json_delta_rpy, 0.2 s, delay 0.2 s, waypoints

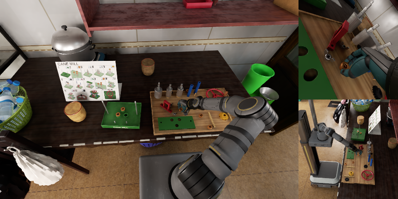R 512 -107 772, 0 -1 -100, 93 37 0, 21, tips 13 22 104, 18 56 106, 3 55 105. Base. Camera 15 153 1543, 61 -4 -79, -7 -100 0

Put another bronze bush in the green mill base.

{"arm": {"position": {"x": 3.2, "y": 5.8, "z": 20.5}, "rotation": {"roll": 0.5, "pitch": 0.0, "yaw": 0.0}, "grip": 0.08, "thumb": {"thumb_x": 2.0, "thumb_y": 17.0, "thumb_z": -5.0}, "index": {"index_x": -0.2, "index_y": -13.3, "index_z": -4.2}, "middle": {"middle_x": 1.0, "middle_y": -5.0, "middle_z": -2.0}}, "base": {"forward": 0.8, "left": 0.5, "turn_left": 0.0}}
